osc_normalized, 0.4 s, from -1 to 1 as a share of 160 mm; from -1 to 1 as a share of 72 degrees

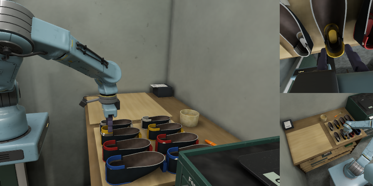R 448 -137 91, -1 -3 -100, -1 -100 3, 43. Camera 357 -820 416, 29 92 -28, 96 -29 3

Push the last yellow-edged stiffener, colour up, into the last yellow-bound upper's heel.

[-0.002, 0.002, -0.040, 0.000, 0.000, 0.000, -0.03]
